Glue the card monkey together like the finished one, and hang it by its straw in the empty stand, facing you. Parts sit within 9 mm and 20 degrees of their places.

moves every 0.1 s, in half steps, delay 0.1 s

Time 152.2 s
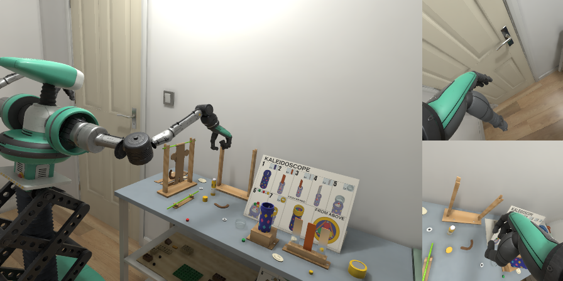C516 R519606559500600499589500546009t518530607i518564607m506543574r490540566l478539560e439580488 L279574682500600499442499418096t515512623i521394624m504394625r487393622l472396602e214563607

R500628500500490500500
R500626500500490500500
R500626500500488500500
R502626500500488500500
R502624500502490500500
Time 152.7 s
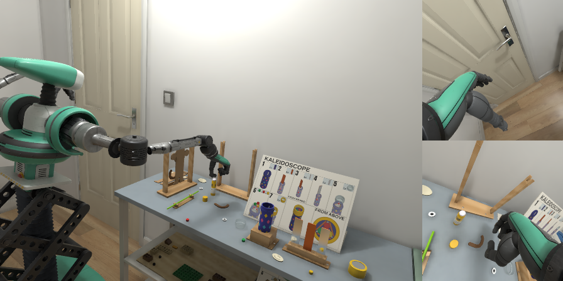C516 R519640558500600499584501555009t518530607i518564607m506543574r490540566l478539560e438583487 L279574683500600499442499418096t515512623i521394624m504394625r487393622l472396602e214563607

R500618502502490500500
R500604500500490500500
R500578500
R500550500500496498500
R500522500
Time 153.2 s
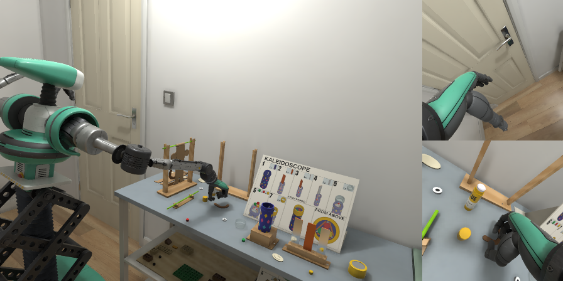C516 R519665558499600499579501561009t518530607i518564607m506543574r490540566l478539560e438591491 L279574683500600499442499418096t515512623i521394624m504394625r487393622l472396602e214563607

hold
hold
hold
hold
R500500500e502494502
R502504500500502500500
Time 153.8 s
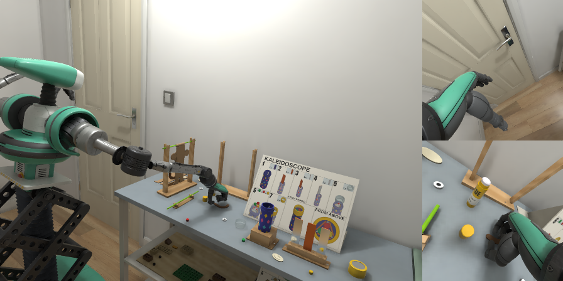C516 R518668558500600499579500562009t518530607i518564607m506543574r490540566l478539560e438592492 L279574683500600499442499418096t515512623i521394624m504394625r487393622l472396602e214563607

R504506499500504500500
R502510500
R500508500
R498508500
hold
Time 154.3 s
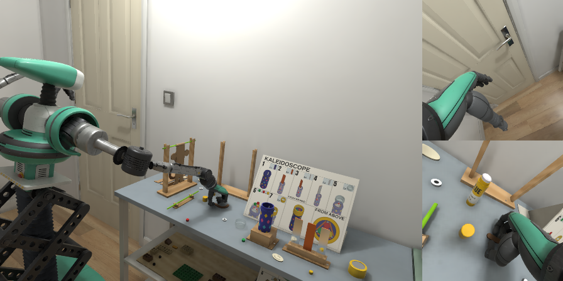C516 R519670558500600499580500560009t518530607i518564607m506543574r490540566l478539560e439593492 L279574683500600499442499418096t515512623i521394624m504394625r487393622l472396602e214563607

R500504500
R500504500
R500504500
R500504500
R500500500
hold
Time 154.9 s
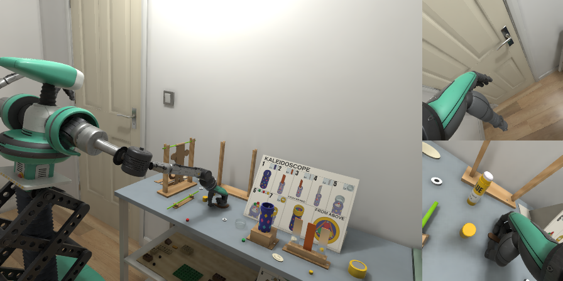C516 R519671558500600499580500560009t518530606i518564607m506543574r490540566l478539560e439593493 L279574683500600499442499418096t515512623i521394624m504394625r487393622l472396602e214563607

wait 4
Rt500503500i500497501
Rt500505500i500496501
Ri500495500
R500502500t500503500i501495500
Ri501495500
Rt500498500i500499500
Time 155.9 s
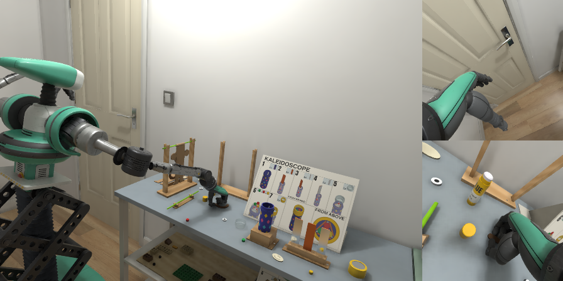C516 R519671558500600499580500560002t518534607i518559608m506543574r490540566l478539560e439593493 L279574683500600499442499418096t515512623i521394624m504394625r487393622l472396602e214563607

Rt500500498i500498498m500500498r500500498l501500498
Rt500502498i500498498m500500497r500500497l501500497
Rt500504498i500497499m500500497r500500497
Rm500500497r500500497l501500497
Rm500500497r500500497
